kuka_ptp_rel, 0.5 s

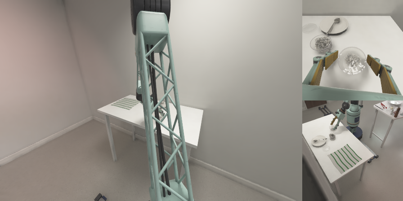R joints 48 25 123 -84 29 -51, 398 -665 972, -9 -64 -76, -98 19 -4, 123. Torso joints 8. Base. Camera 25 130 1474, 45 -80 -39, -87 -49 0

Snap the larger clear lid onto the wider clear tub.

PTP_REL {A1 0.11, A2 0.28, A3 0.03, A4 -0.26, A5 -0.34, A6 0.42}
GRIP(100.1)
